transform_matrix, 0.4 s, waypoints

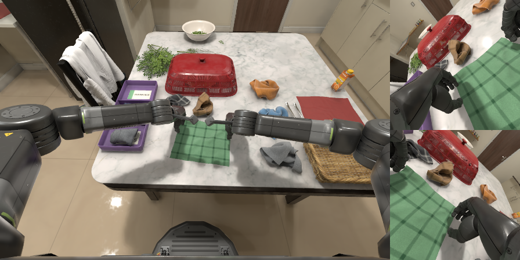R 501 -141 54, 0 0 -100, 100 -9 0, 29, tips 14 25 124, 21 69 126, 4 69 125, -13 70 122, -27 72 110. L 536 66 52, 0 0 -100, -97 25 0, 30, tips 15 -24 124, 21 -69 125, 4 -69 125, -13 -70 122, -28 -72 109. Base. Head 0 52. Camera 79 0 641, 60 0 -80, 0 -100 0
right matrix: 0.093 0.996 -0.002 0.501 0.996 -0.093 -0.004 -0.141 -0.004 -0.001 -1.000 0.054; gripper: 0.029; thumb: 0.014 0.025 0.124; index: 0.021 0.069 0.126; middle: 0.004 0.069 0.125; ring: -0.013 0.070 0.122; little: -0.027 0.072 0.110
left matrix: -0.251 -0.968 0.002 0.536 -0.968 0.251 -0.001 0.066 0.001 -0.002 -1.000 0.052; gripper: 0.030; thumb: 0.015 -0.024 0.124; index: 0.021 -0.069 0.125; middle: 0.004 -0.069 0.125; ring: -0.013 -0.070 0.122; little: -0.028 -0.072 0.109
base: 0.000 0.000 0.000
head: 0.001 0.906

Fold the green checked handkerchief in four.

right matrix: 0.084 0.996 0.019 0.501 0.996 -0.084 -0.003 -0.138 -0.002 0.020 -1.000 0.016; thumb: 0.015 0.025 0.125
left matrix: -0.234 -0.972 0.016 0.533 -0.972 0.234 -0.008 0.064 0.004 -0.018 -1.000 0.016; gripper: 0.031; thumb: 0.015 -0.025 0.124; index: 0.021 -0.070 0.125; middle: 0.004 -0.070 0.125
head: -0.001 0.904
